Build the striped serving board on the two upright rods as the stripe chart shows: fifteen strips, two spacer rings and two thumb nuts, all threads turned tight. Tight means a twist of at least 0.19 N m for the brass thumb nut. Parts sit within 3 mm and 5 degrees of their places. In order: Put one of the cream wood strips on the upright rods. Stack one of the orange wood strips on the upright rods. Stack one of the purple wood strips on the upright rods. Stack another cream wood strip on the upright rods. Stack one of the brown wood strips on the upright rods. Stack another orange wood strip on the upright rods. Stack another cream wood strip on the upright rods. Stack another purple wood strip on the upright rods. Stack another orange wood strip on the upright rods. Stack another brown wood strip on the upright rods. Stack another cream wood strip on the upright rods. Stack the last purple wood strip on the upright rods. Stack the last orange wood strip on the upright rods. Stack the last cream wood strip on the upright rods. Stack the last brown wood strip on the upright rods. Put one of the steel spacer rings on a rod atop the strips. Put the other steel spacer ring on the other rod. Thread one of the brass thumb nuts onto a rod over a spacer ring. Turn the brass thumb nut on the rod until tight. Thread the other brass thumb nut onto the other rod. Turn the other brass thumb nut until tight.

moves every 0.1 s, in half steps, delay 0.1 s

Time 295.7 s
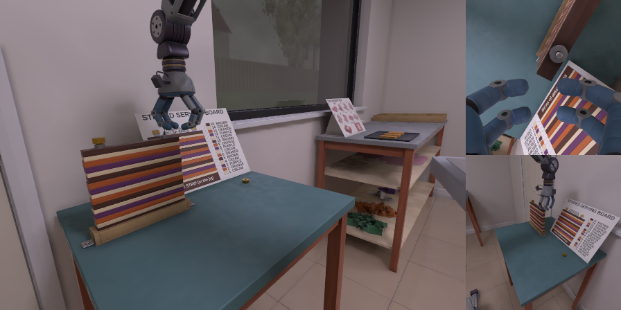C513 R466513408500600500404501527030t519477631i518523630m482523631r482477631e524401354

R563560564500472500500
R565560566502472500500
R563560566502472500500
R565560566500472500500
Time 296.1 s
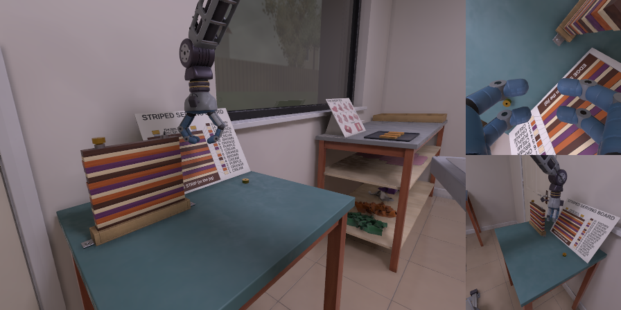C513 R479526422500600500400500507030t519477631i518523630m482523631r482477631e528408364

R563560566500472500500
R565560566500472500500
R563560564502472502500
R563560564502472502500
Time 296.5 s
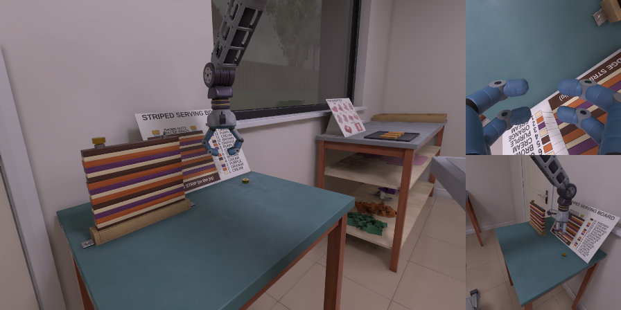C513 R493539437500600499401500486030t519477631i518523630m482523631r482477631e533417375

R561558563502474500500
R556556557500476500500
R537550538500484500500
R518542518502492500500
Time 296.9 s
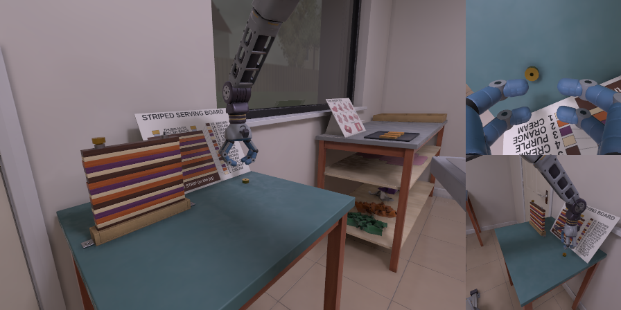C513 R506551450500600500406500467030t519477631i518523630m482523631r482477631e539429385

R505524505
hold
R500500500500500500500
hold
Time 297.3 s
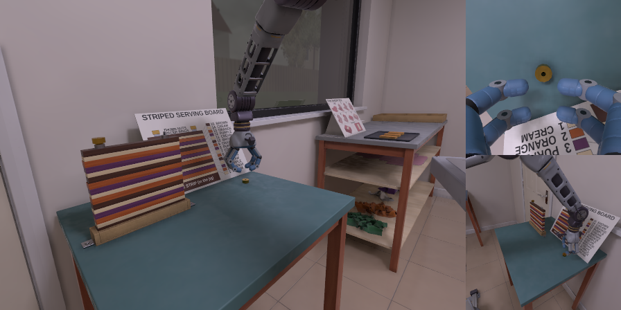C513 R508557452500600500407500463030t519477631i518523630m482523631r482477631e540433388

R500502500
R500518500500504500500
R500536500500508500500
R500546498
R500542498
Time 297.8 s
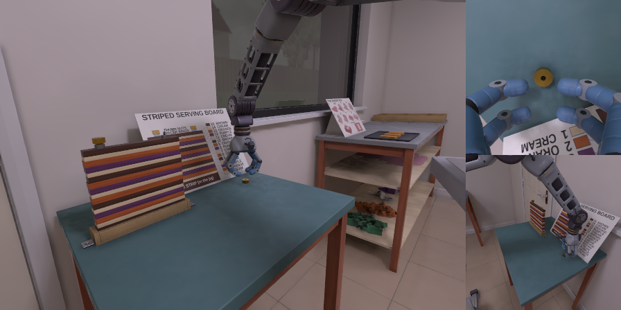C513 R508562452500600500406500466030t519477631i518523630m482523631r482477631e539436388

R500532500500502500500
R500520500
R500512500
hold
